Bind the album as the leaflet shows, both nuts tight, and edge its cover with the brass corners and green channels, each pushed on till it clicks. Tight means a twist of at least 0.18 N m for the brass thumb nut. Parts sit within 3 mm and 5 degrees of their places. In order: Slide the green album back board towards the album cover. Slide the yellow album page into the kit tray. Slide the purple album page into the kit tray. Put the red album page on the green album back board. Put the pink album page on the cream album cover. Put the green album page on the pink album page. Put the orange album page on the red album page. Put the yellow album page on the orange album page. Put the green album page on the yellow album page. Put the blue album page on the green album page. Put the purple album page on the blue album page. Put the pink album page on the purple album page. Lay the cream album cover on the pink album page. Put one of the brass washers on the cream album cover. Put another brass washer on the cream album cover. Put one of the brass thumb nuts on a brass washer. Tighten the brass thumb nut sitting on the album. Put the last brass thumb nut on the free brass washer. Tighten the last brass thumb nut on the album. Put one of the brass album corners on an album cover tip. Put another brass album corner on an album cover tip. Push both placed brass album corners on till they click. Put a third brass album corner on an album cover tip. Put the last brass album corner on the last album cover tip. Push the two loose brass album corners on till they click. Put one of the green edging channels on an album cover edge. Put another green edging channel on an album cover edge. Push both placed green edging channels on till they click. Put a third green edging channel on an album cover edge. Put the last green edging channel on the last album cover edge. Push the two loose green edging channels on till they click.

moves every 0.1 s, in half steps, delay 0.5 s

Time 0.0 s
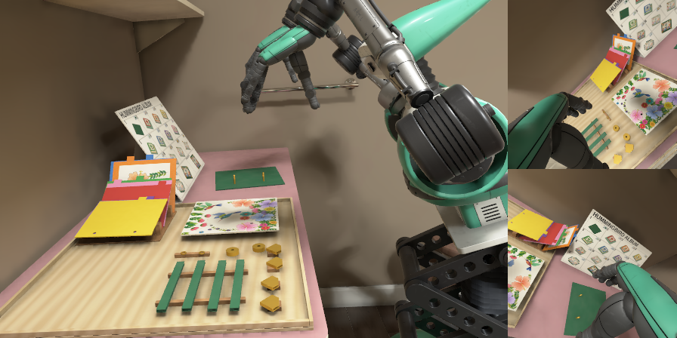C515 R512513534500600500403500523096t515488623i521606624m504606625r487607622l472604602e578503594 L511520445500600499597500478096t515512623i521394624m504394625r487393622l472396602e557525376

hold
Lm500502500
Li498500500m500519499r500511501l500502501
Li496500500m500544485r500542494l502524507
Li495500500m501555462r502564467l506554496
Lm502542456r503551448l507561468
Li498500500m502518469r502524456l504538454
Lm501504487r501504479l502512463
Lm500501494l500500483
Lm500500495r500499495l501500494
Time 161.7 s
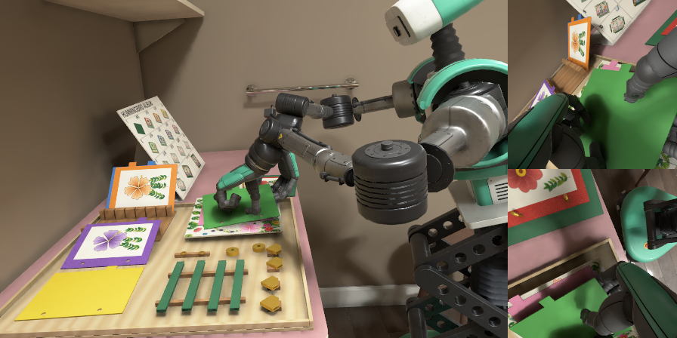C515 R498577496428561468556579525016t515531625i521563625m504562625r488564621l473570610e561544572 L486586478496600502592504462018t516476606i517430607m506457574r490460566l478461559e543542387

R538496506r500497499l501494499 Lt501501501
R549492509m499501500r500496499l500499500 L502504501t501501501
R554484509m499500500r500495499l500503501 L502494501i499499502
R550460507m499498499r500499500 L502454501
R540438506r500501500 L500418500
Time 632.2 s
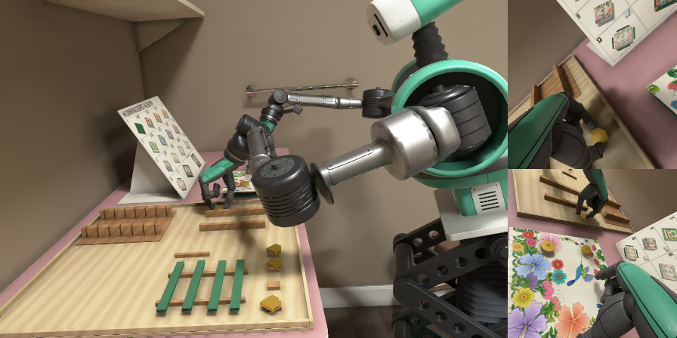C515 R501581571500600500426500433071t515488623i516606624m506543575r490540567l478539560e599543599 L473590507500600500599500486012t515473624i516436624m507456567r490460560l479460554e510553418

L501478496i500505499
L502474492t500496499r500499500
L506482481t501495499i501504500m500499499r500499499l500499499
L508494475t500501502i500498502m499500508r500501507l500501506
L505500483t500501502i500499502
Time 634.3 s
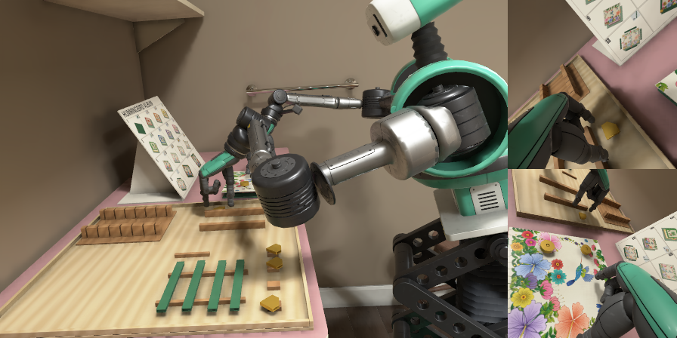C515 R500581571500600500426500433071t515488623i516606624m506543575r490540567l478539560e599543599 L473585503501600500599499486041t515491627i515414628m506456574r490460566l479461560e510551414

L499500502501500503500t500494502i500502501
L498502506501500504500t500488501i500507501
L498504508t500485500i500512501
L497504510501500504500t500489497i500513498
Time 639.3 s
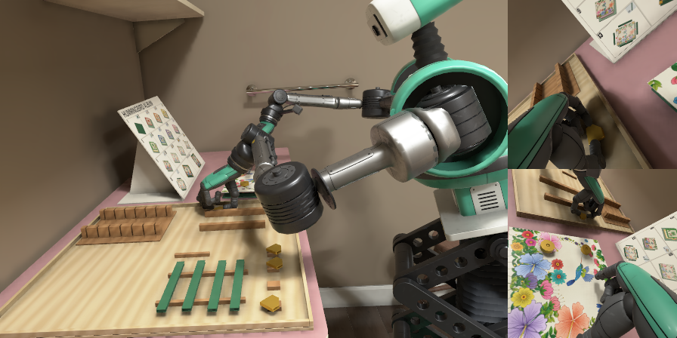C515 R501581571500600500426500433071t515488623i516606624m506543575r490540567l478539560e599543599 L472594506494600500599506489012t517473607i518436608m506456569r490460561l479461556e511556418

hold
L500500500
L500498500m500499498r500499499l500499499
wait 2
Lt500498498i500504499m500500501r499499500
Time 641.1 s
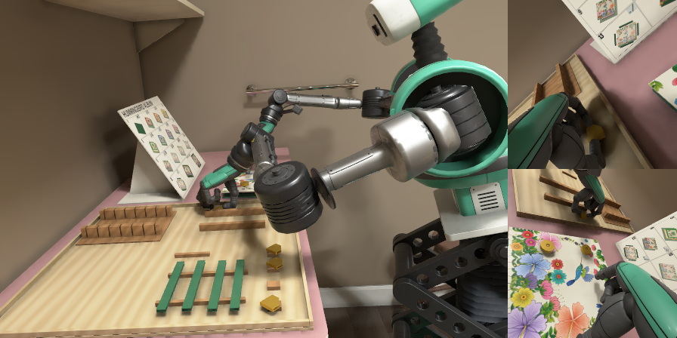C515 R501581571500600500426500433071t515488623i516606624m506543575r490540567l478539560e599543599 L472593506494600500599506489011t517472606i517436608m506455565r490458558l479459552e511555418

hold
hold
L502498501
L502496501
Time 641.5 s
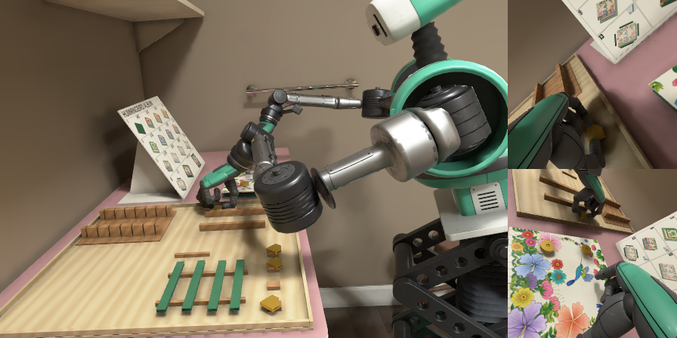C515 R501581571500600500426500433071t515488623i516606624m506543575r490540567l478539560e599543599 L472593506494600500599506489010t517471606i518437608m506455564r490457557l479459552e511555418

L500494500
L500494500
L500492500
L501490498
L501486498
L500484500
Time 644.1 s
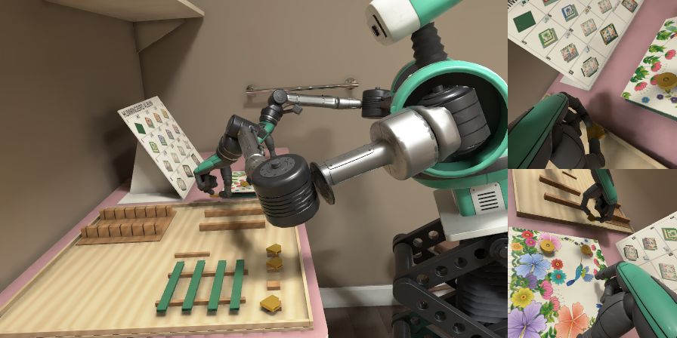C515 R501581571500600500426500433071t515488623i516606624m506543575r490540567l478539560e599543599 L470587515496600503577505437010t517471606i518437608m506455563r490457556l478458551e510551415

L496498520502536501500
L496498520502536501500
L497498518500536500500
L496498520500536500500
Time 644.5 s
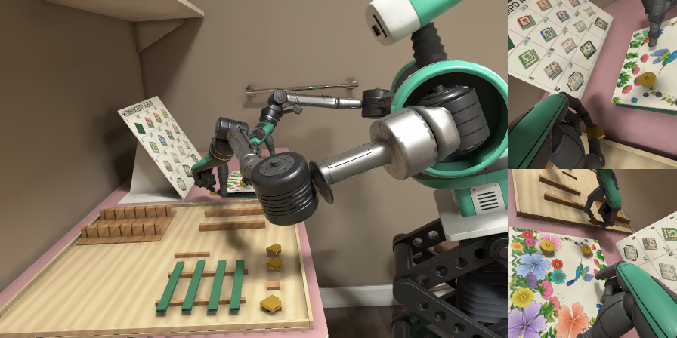C515 R500581571500600500426500433071t515488623i516606624m506543575r490540567l478539560e599543599 L470587520497600504557505418010t517471606i518437608m506455563r490457556l478458551e510551416

L496498520499536502500e497490530
L496498520499536502500
L496498520500536500500
L497498518500534500500
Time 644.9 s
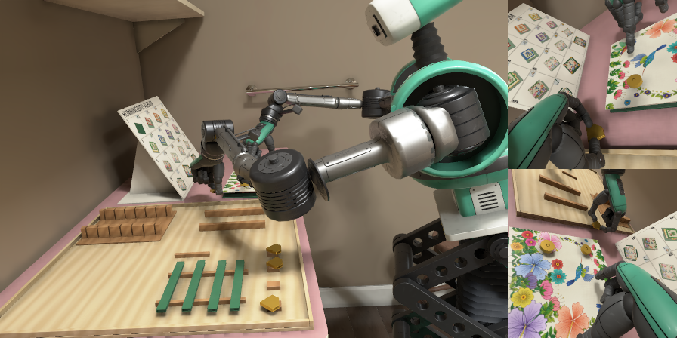C515 R500581571500600500426500433071t515488623i516606624m506543575r490540567l478539560e599543599 L469587524498600505534505406010t517471606i518437608m506455563r490457556l478458551e509550421

L497506516502530501500
L496512513502524501500
L498510506
L499502502499504502500
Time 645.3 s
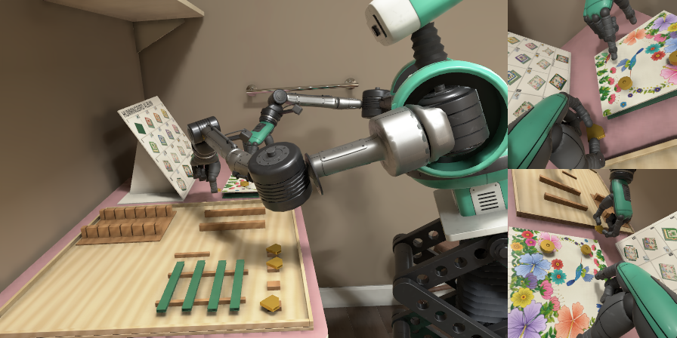C515 R500581571500600500426500433071t515488623i516606624m506543575r490540567l478539560e599543599 L468587528499600505511505401010t517471606i518437608m506455563r490457556l478458551e509549426

hold
hold
L500502500506500489500
L500506500514500477500
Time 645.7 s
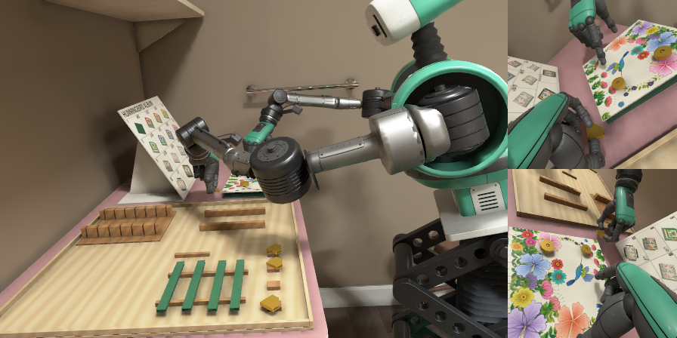C515 R500581571500600500426500433071t515488623i516606624m506543575r490540567l478539560e599543599 L468588531500600506490506401010t517471606i518437608m506455563r490457556l478458551e510548436

L502508501517502472500
L501508503517502474500
L503510503514502477500
L503510503512502483500
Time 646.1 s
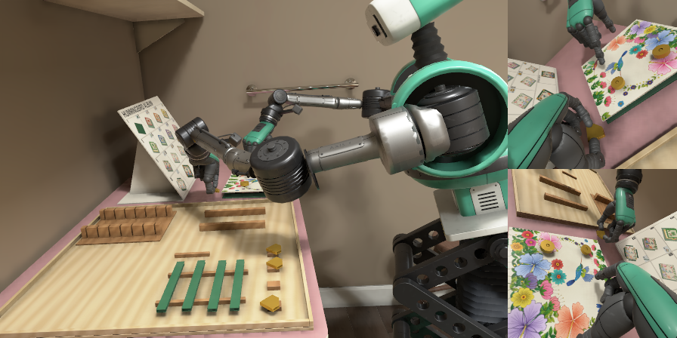C515 R501581571500600500426500433071t515488623i516606624m506543575r490540567l478539560e599543599 L468588531503600507490507401010t517471606i518437608m506455563r490457556l478458551e510549436

L504508501
L502502501
hold
hold
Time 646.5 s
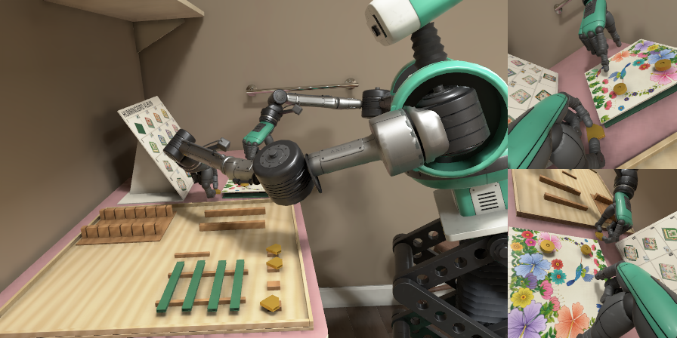C515 R500581571500600500426500433071t515488623i516606624m506543575r490540567l478539560e599543599 L469590532522596518491520402010t517471606i518437608m506455563r490457556l478458551e512551441

L502500501501498503500
L501502503
L501502503501498503500
L503500503
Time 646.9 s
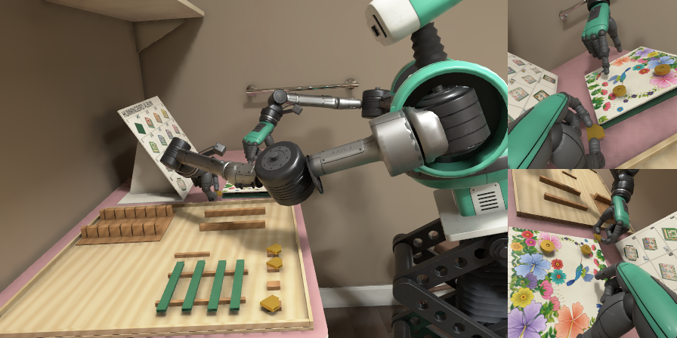C515 R500581571500600500426500433071t515488623i516606624m506543575r490540567l478539560e599543599 L470591533526594520491523403010t517471606i518437608m506455563r490457556l478458551e512552442

L504500501501500503500
L504498501
L504498501
hold
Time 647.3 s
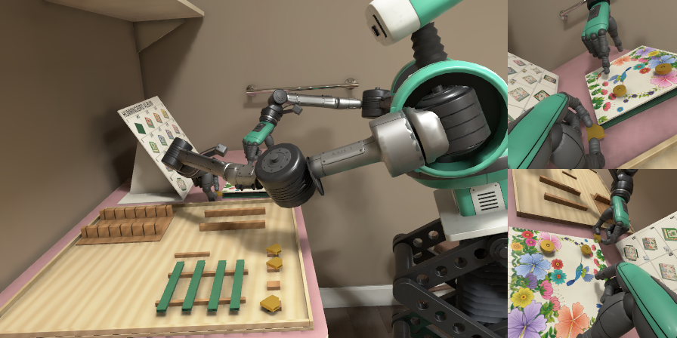C515 R500581571500600500426500433071t515488623i516606624m506543575r490540567l478539560e599543599 L470592533524595521492524403010t517471606i518437608m506455563r490457556l478458551e512553441

L501500503
hold
hold
hold
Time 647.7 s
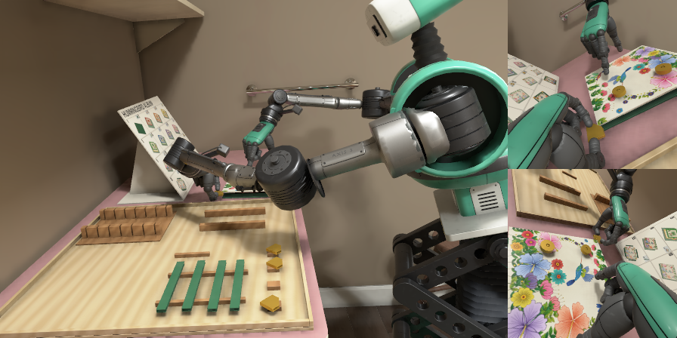C515 R500581571500600500426500433071t515488623i516606624m506543575r490540567l478539560e599543599 L470592534523595522492524403010t517471606i518437608m506455563r490457556l478458551e512554440

L502500501
L506500502
L506500502498500499500
L505500504
L505500506
L502500507
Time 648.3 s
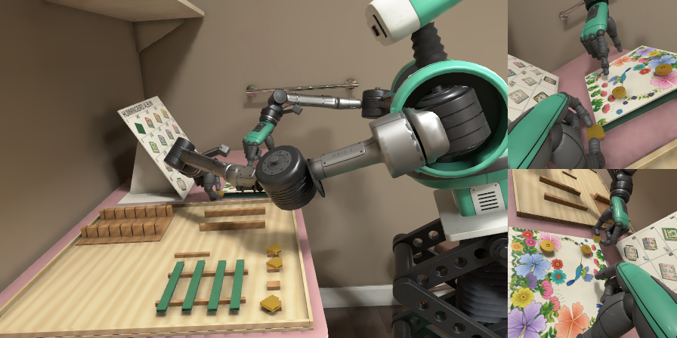C515 R500581571500600500426500433071t515488623i516606624m506543575r490540567l478539560e599543599 L471592534523595522492524403010t517471606i518437608m506455563r490457556l478458551e512554440

L501500509
L501500509
L501500509
L501500509
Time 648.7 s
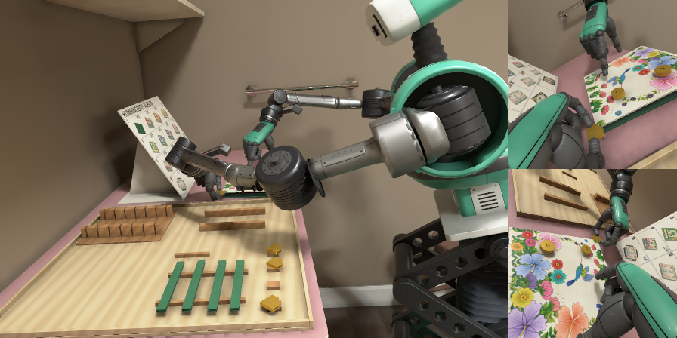C515 R500581571500600500426500433071t515488623i516606624m506543575r490540567l478539560e599543599 L472592534523595521492524403010t517471606i518437608m506455563r490457556l478458551e512554440

hold
hold
hold
R500508500t500511502i499495502
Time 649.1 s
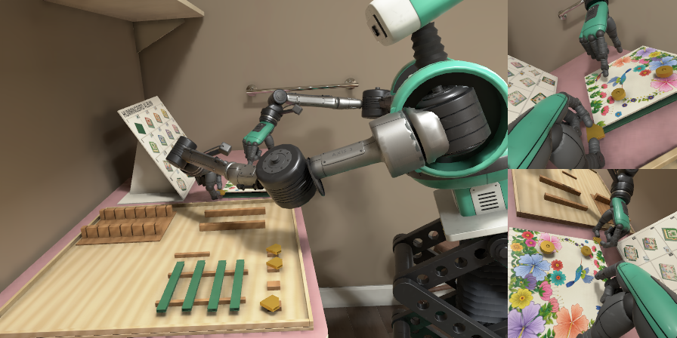C515 R500581571500600500426500433071t515488623i516606624m506543575r490540567l478539560e599543599 L472592536523595521492524403009t517471606i518437608m506455563r490457556l478458551e513553442

R500514500t500516502i499489502
R500516500t500515501i499489501
R500510500t500511500i500488500
R500508500t500502500i500490500
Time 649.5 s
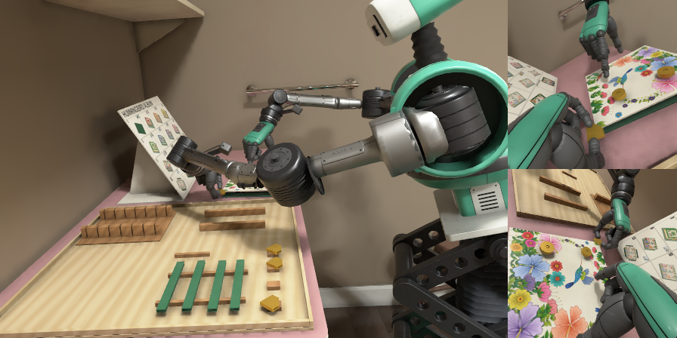C515 R500581571500600500426500433071t515488623i516606624m506543575r490540567l478539560e599543599 L472592537523595521492524403009t517471606i518437608m506455563r490457556l478458551e513553442

R502506501t500503500i500495500
R502506501t500504500
Rt501516499i501487500m500500498r500500498l501500498
Rt502528496i503473498m500500497r500500497l501500497
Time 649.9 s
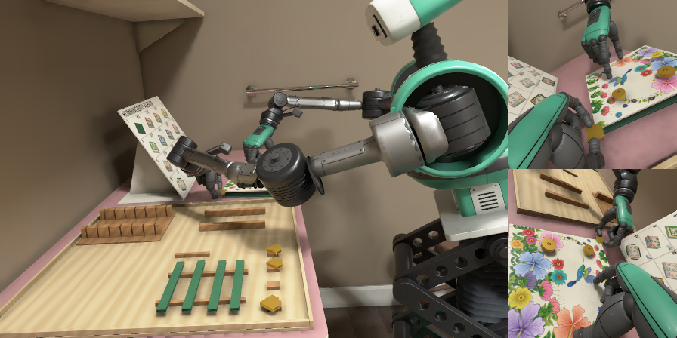C515 R500584571500600500426500433048t515505625i515593625m506543575r490540567l478539560e599544599 L472592537523595521492524403009t517471606i518437608m506455563r490457556l478458551e513553442

Rt502532494i503467496m500500497r500500497
Rt500488500i500505500m500500501r500500501l500500501
R501508503i498521501
R502508501t499475503i498530502
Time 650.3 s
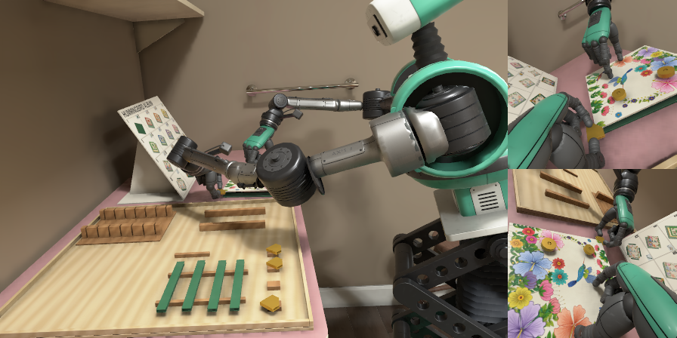C515 R500584571500600500426500433043t515508625i514589625m506543575r490540566l478539560e599544599 L472592537523595521492524403009t517471606i518437608m506455563r490457556l478458551e513553443

R500514500i498524500m500500501
Ri499519499
hold
Ri500506499
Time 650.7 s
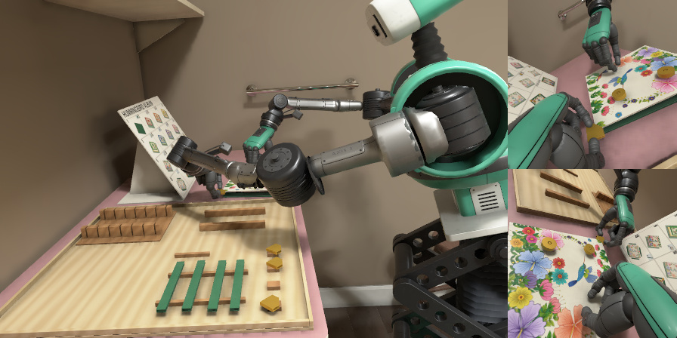C515 R500584571500600500426500433025t516518624i516572625m506543573r490540565l479539559e599544599 L472592537523595521492524403009t517471606i518437608m506455563r490457556l478458551e513553443

R502512501i501492501
Rt500502500i501488501
Rt500503500i501486501
Ri501486501
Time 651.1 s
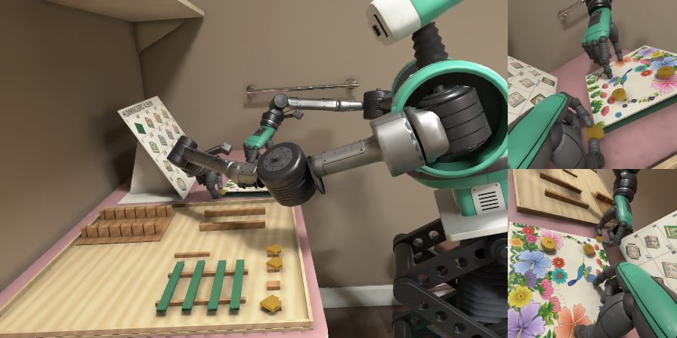C515 R500585571499600500426499433047t515507624i514595625m506543574r490540566l479539559e600545599 L472592537523595521492524403009t517471606i518437608m506455563r490457556l478458551e513553443

Rt500504501i501486501 L500500500500502500500
Rt500505501i501487501 L500500500504504499500
R503514503t500505500i501488500 L500500500509504499500
R504516501t500505500i501489500 L500500500509506497500
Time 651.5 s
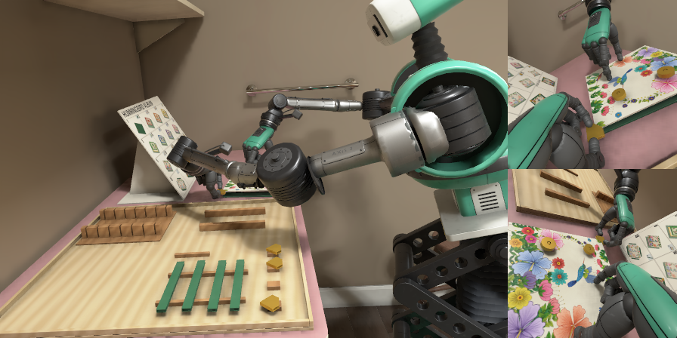C515 R500585571500600500426500433047t515506624i515593624m506543574r490540566l479539559e599545599 L472592537523595521492524403009t517471606i518437608m506455563r490457556l478458551e513553443

Rt500506500 L500498500509506497500
L499498502507504498500t501497500i501505499
L499502504503502499500
Rt501505500 Lt500498502i500502502m500501511r500503510l501503509
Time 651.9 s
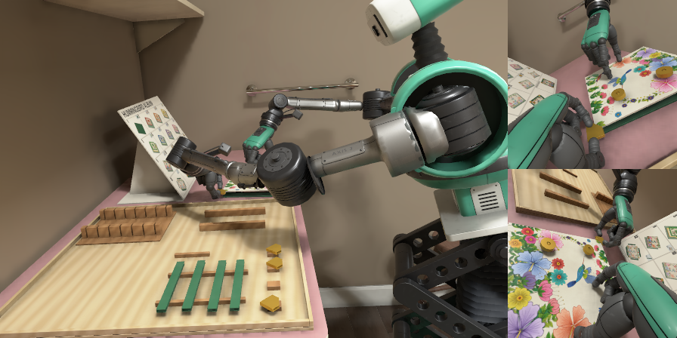C515 R500584571499600500426499433043t515506625i515587625m506543574r490540566l479539559e599545599 L472592537524594524490527404009t517470605i518437609m506455563r490457556l478458551e513554443

R503516503 L499500504t500497502i500503502
Lt500496501i500503501
Ri501494501 Lt499500500i500502500l500500502
Lt500498498i500501499l500500499
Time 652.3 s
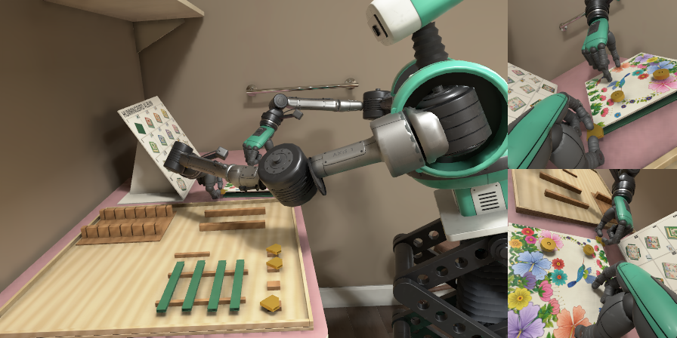C515 R500584570499600500426499433041t514508625i515584625m506543574r490540566l479539559e599545599 L472591537527592527488531406003t518468605i519444606m506455563r490457556l478458551e513554444

L499500502t500497497i500502498m500500497r500500497l500500497
Rt500501499i501495500
L499498502t501496499i501503499m500500497r500500497l501500497
Ri501496500 L501498503m500500497r500500497l501499497
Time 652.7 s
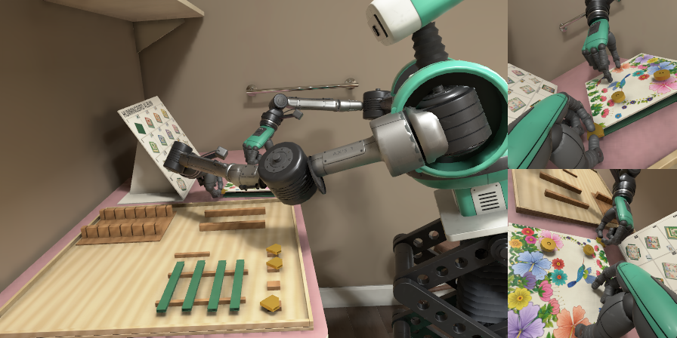C515 R500584570499600500426499433039t515509624i515584625m506543574r490540566l479539559e599545599 L472591537527592527488531406000t518465607i519446608m506457574r490460566l479461560e513553445

Rt500499500 L501498503t500499502i500501502m500500504r500500503l500500503
Rt500497501i501497500 Lt499497502m500500504
hold
Rt500496501 Lt500496501
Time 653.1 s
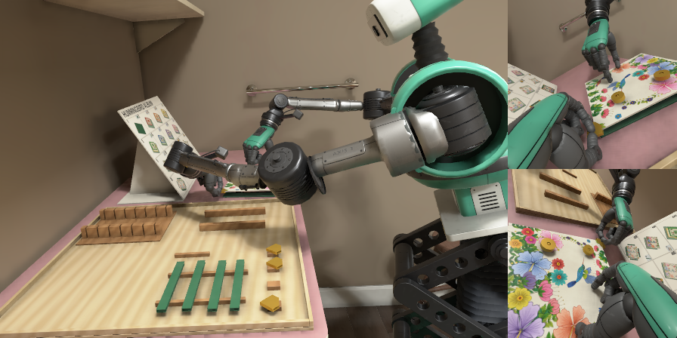C515 R500584570498600499426498433037t515511624i515583626m506543574r490540566l479539559e600545599 L472591537527592527488531406000t518463604i519448606m506457571r490460563l479461557e513553445

Ri501498500 Lt500499499i500502498
Rt500495500 Lt501498498i501504497m500500498r500500498l500500498
Ri501499500 L501500503i501503498m500500497r500500497l501500497
Rt500494500 Lm500500497r500500497
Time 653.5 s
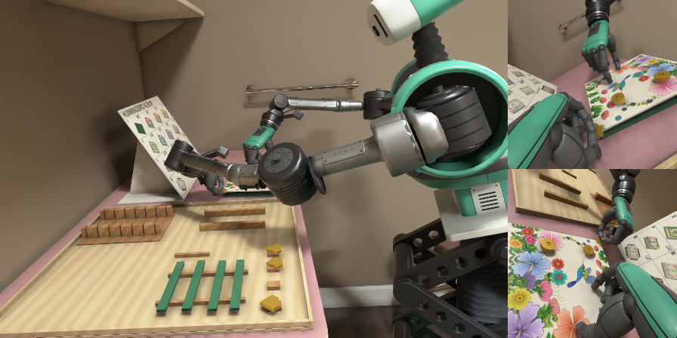C515 R500584570498600499426498433037t515511624i515584625m506543574r490540566l479539559e600545599 L473591537527592527488531406000t517461606i519449608m506457574r490460565l479461559e513553445

Ri501500501 L501498503t500498499m500500497r500500497l501499498
Ri500500501 L501498503m500500497r500499498l500499498
Rt499496500 L501498503r500499498
Rt499500500 L501498503
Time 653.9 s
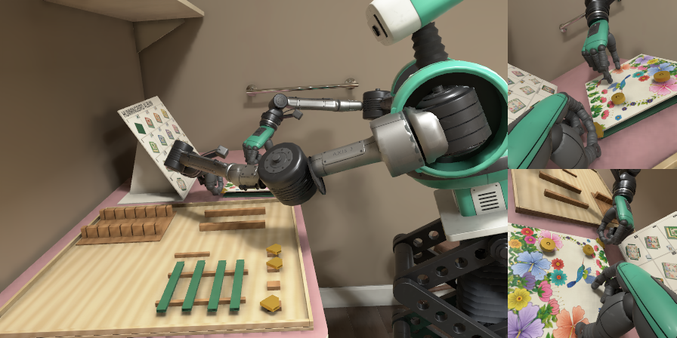C515 R500584570499600500426499433038t515510624i515584625m506543574r490540566l479539559e599545599 L473591537527592527488531406000t518460606i520449608m507457572r490460564l479461558e513553444

Rt500501500 Lt500499499
Rt500502500i501500500 L499498502
L499494502
Rt500503500 L498490499i500502499
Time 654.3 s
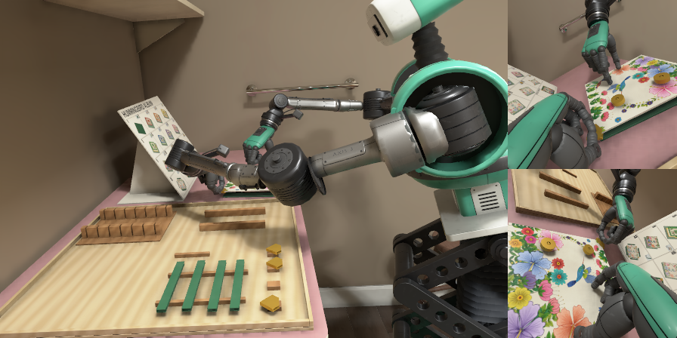C515 R500584571499600499426499433043t515506625i515585626m506543574r490540566l479539559e600545599 L473590538527592527488531406000t518460606i520449608m507457569r490459561l479460555e513554444

L494482498
L489474496
Rt500503499 L487470496
Rt500504499 L489474496
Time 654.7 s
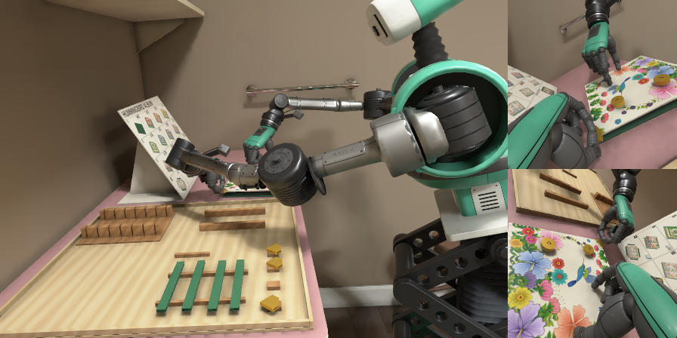C515 R500584571499600499426499433043t515506625i515585626m506543574r490540566l479539559e600545599 L474589538527592527488531406000t517461606i520449608m507457568r490459561l479460555e513553444

L492486498
Rt500501500i500501500
Rt500499501
Rt500498501
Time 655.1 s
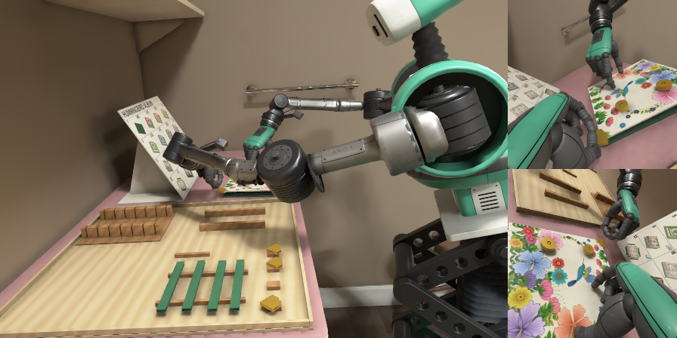C515 R500584571499600500426499433043t515506624i515585625m506543574r490540566l479539559e600545599 L472585537527592527488531406000t517461606i520449608m507457568r490459561l479460555e513552444

hold
Rt500497500
Rt500497500
L497504501
Rt500497500
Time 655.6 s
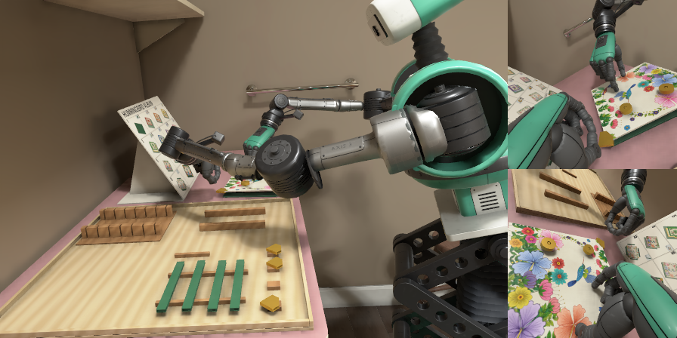C515 R500584571499600499426499433039t515510624i515585625m506543574r490540566l479539559e600545599 L471582537527592527488531406000t517461606i520449608m507457568r490459561l479460555e512550444

hold
hold
Rt500496500 L492508504489500509500
Ri500502500 L486514504479498521500
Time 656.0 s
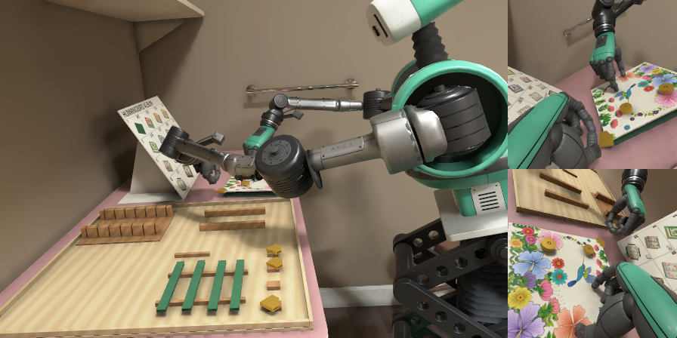C515 R500584571499600500426499433039t515509624i515585625m506543574r490540566l479539559e600545599 L471582537527592527488531406000t517461606i520449608m507457568r490459561l479460555e512550444

L484516505473498525500
L482518505473498525500
Ri500502501 L482520505476498524500
Rt500498500 L482522503478498523500
Rt500499500 L491528503485500514500
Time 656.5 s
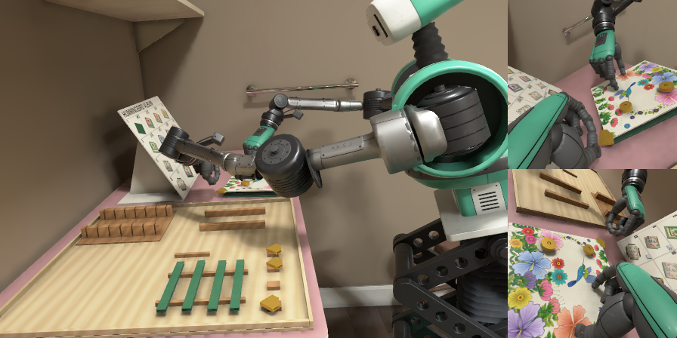C515 R500584571499600500426499433041t515508624i515585625m506543574r490540566l479539559e600545599 L470584537523595522486526404000t517461606i520449608m507457568r490459561l479460555e512548446

Rt500501500 L497532501
Rt500502500i500502500 L504528499
L509518499
Rt500503500 L511508499
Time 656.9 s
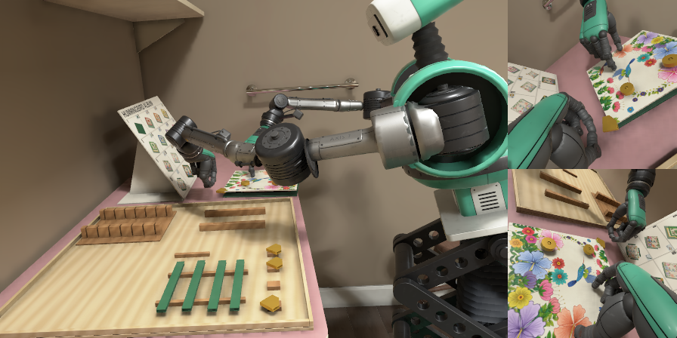C515 R500584571499600500426499433042t515506624i515585625m506543574r490540566l479539559e600545599 L465588537505600505485505401000t517461606i520449608m507457568r490459561l479460555e513544450

L511504499
Rt500503500 L508502500
Rt500503500 L506502500
L506502502
